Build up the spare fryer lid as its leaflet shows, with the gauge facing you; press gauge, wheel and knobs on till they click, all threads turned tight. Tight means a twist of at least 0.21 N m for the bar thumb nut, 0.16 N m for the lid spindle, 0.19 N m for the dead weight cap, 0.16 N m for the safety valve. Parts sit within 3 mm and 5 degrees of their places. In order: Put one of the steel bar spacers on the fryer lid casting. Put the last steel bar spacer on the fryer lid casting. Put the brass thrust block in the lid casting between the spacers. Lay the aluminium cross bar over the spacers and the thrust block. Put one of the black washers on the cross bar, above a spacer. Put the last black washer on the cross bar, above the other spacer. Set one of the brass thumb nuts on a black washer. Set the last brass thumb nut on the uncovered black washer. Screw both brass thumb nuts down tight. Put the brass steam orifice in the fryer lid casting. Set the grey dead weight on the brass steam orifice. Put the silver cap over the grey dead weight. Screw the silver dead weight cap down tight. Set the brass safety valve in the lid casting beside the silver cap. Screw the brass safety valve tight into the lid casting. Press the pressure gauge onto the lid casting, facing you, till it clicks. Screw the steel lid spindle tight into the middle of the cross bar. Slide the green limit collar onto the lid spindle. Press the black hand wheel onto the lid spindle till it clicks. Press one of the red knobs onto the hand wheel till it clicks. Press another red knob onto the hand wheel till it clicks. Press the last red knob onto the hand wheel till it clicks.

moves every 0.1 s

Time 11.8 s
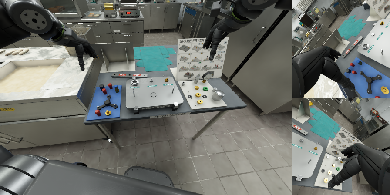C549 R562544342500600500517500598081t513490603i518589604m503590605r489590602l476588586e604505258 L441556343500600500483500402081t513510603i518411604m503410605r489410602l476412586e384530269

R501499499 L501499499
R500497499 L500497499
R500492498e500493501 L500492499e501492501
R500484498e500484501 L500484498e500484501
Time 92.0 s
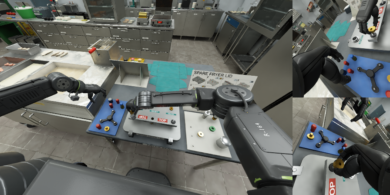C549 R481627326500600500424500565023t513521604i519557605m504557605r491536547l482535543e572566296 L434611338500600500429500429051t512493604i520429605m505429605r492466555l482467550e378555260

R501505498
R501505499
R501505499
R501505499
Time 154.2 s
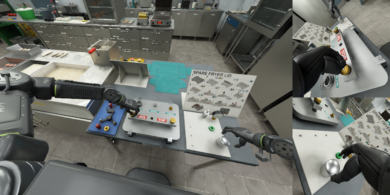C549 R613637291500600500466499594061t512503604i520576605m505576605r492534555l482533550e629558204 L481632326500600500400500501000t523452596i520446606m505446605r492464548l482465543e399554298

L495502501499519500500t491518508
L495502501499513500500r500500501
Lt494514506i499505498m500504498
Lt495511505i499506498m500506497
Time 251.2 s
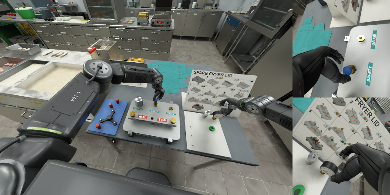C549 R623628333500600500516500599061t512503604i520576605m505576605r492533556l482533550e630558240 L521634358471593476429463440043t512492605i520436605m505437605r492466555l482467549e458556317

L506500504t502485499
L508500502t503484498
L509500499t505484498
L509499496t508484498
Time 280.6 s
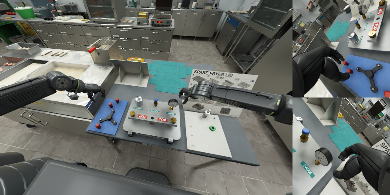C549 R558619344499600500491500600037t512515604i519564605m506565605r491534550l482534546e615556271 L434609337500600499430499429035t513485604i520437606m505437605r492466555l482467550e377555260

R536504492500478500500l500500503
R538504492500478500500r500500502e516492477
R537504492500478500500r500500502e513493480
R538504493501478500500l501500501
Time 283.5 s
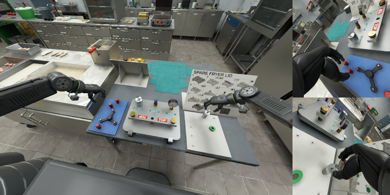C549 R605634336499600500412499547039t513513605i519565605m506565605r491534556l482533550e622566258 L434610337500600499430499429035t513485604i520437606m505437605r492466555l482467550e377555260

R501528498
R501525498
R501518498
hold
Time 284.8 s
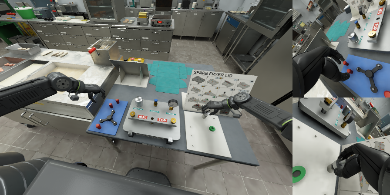C549 R605645336499600500412499547026t513521604i520559605m505559605r491534553l482533549e620571260 L434610337500600499430499429035t513485604i520437606m505437605r492466555l482467550e377555260

R500499499t502522493i499488497m500488496r500500498l501500498
Rr500500498
R500497499r500500498l500500498
R500486499r500500498l500500498
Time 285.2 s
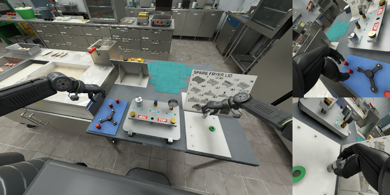C549 R605644336499600500412499547025t513521604i521558605m505559605r492533551l483533546e620571260 L434610337500600499430499429035t513485604i520437606m505437605r492466555l482467550e377555260

R500473499
R499461498r500500498l500501498
R496457498e508478494
R487459496500497500500
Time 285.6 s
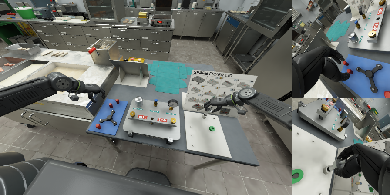C549 R605634335500600500412500547025t513521604i521558605m505559605r492533549l482534544e623566257 L434610337500600499430499429035t513485604i520437606m505437605r492466555l482467550e377555260

R476464495500495500500r500501499l500501499
R461474493500490500500
R450483491500486500500
R442489490500484500500
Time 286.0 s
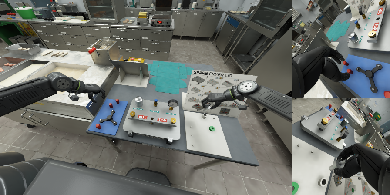C549 R596624334500600501408500540025t513521604i521558605m505559605r492534548l482534543e624561256 L434610337500600499430499429035t513485604i520437606m505437605r492466555l482467550e377555260

R439492489500484500500r500501499l500501499e493497515
R439492489500484501500e491497518
R438492489500484501500e489497520
R438493488500484501500e487499522
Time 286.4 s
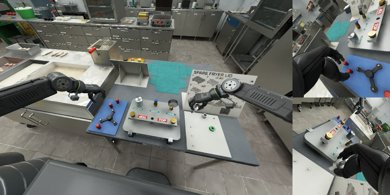C549 R573621330500600501402500519025t513521604i521558605m505559605r492535547l482535542e621560261 L434610337500600499430499429035t513485604i520437606m505437605r492466555l482467550e377555260

R438492489500484501500i498489497r499501499e484499525
R438493489500484500500e481498528
R438492489500484500500e477498531
R438493488500484500500e475498531
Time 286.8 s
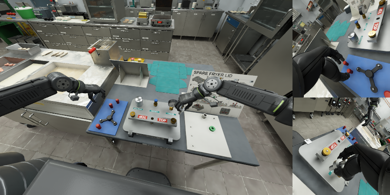C549 R553619327500600501400500502025t513521604i520558605m505559605r491536547l482535542e615559270 L434610337500600499430499429035t513485604i520437606m505437605r492466555l482467550e377555260

R439492488500484501500e472500531
R439493488500484501500e469501531
R440493489500484501500e466499531
R442493489500484501500
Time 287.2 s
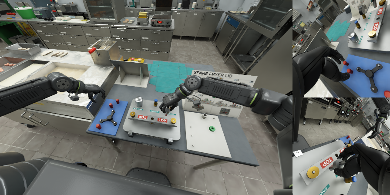C549 R532618323500600500402500482025t513521604i520558605m505559605r491536547l481535542e605559281 L434611337500600499430499429035t513485604i520437606m505437605r492466555l482467550e377555260

R447495490500484500500
R459506492500488500500
R472516494
R485515496
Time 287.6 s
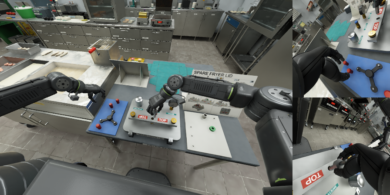C549 R514618320501600500406501465025t513521604i520558605m505559605r491536547l481535542e594561288 L434610337500600499430499429035t513485604i520437606m505437605r492466555l482467550e378555260

hold
R500501498
hold
hold
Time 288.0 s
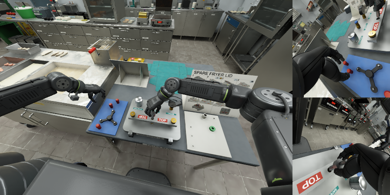C549 R512621319500600500406500465025t513521604i520558605m505559605r491536547l481535542e592562289 L434610337500600499430499429035t513485604i520437606m505437605r492466555l482467550e377555260

hold
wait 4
R502499499
R502500500
R502502500
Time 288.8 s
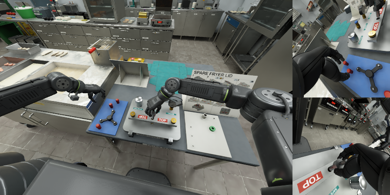C549 R512621320500600500406500465025t513521604i520558605m505559605r491536547l481535542e593562289 L434610337500600499430499429035t513485604i520437606m505437605r492466555l482467550e377555260

R501503500
R501504499
R501505499
R501505499
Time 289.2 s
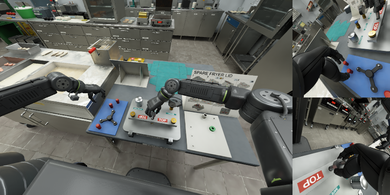C549 R512622320500600500406500465025t513521604i520558605m505559605r491536547l481535542e592563289 L434610337500600499430499429035t513485604i520437606m505437605r492466555l482467550e377555260

R501505499
R501505499
R501505498
R501505498
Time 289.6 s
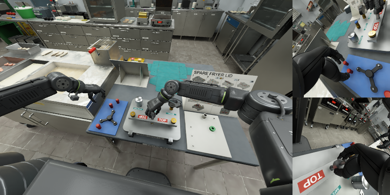C549 R512625320500600500406500465025t513521604i520558605m505559605r491536547l481535542e592564289 L434610337500600499430499429035t513485604i520437606m505437605r492466555l482467550e378555260

R501504498
R501503499
hold
hold
R501500499500502500500t503526490i498487496m500487495e499497501
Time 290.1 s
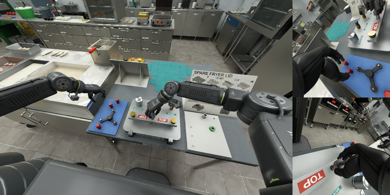C549 R512626320500600500406500465024t512521604i520557605m505559605r491536547l481535542e592565289 L434610337500600499430499429035t513485604i520437606m505437605r492466555l482467550e378555260

R501499500500508500500t504532486i497483495m500483494e503495499
R501499500500523500500t504533485i497483494m500483493
R502499500501539500500e517483492
R502500500501549500500m499482493
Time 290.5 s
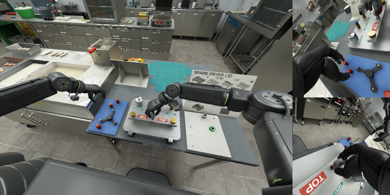C549 R512626320501600500401501487024t512522604i520558605m506560605r491536547l481535542e595562288 L434610337500600499430499429035t513485604i520437606m505437605r492466555l482467550e378555260

R502500500501552501500
R502500499500552501500e509489495 Le500501501
R502500499500553501500
R501500500500555501500
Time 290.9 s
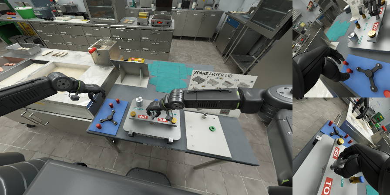C549 R513626320501600499412502548024t513523604i520558605m505560605r491536547l481535542e599557286 L434610337500600499430499429035t513485604i520437606m505437605r492466555l482467550e378555260

R502499501502556501500
R502499501502543502500
R502499501502524501500
R503499501501509500500
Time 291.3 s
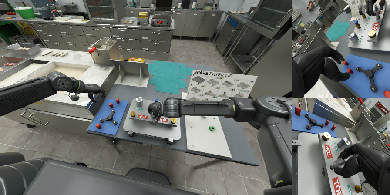C549 R512626320499600500446500584024t514522604i520558605m505559605r491536547l481535542e598566285 L434610337500600499430499429035t513485604i520437606m505437605r492466555l482467550e378555260

hold
hold
R503498500t500528489i498484495m499485494
Rt500512497i499493499m500493498
Rt500499500i500501500m501500500
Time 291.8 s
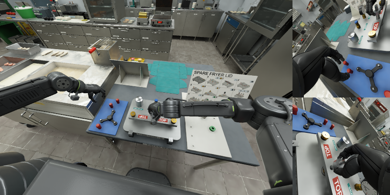C549 R512626320500600500449500586025t515522604i520559605m505560605r491536547l481535542e598567285 L434610337500600499430499429035t513485604i520437606m505437605r492466555l482467550e378555260

R502499501499500499500t500499500m501501500
R501501502493500496500t499499500i499502500m500502500
R500504503487500492500t499499500i499501500m499502500
R498505503483500490500t499496500i500504500m500504500
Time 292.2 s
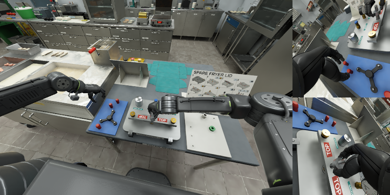C549 R512627321506599491450511586031t514519604i520562605m505562605r491536547l481535542e595565287 L434610337500600499430499429035t513485604i520437606m505437605r492466555l482467550e377555260

R497504504482500489500t499493500i500506500m500504500r500500501l500499501e475486516
R495502506487500493500t498493500i500504500r500498505l501498504e477491513
R495500507t499496500i500501500m500501500r500499504l501497504e483494509
R493499504498500499500t499500500i500499500r500499506l501499505
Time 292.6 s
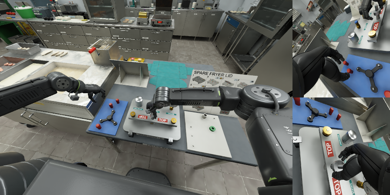C549 R511628323514596476451527583044t513510605i520566605m505565605r491534551l482533546e588561291 L434610337500600499430499429035t513485604i520437606m505437605r492466555l482467550e378555260

R491499501
R489499501t500505500i500499500r500500504 L501499499
R488499503t502507500l500500501
R489499506t503510500l500500501
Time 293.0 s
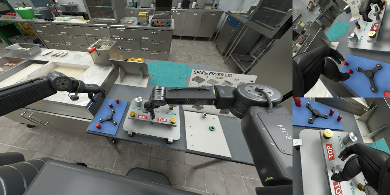C549 R507628323514596476451528583048t513505605i520565605m506565605r491534555l482533549e584561293 L434610337500600499430499429035t513485604i520437606m505437605r492466555l482467550e377555260

R492499509t502513500
R496499512t499515499l500500501
R500499513t496516499
R505499513t493514498
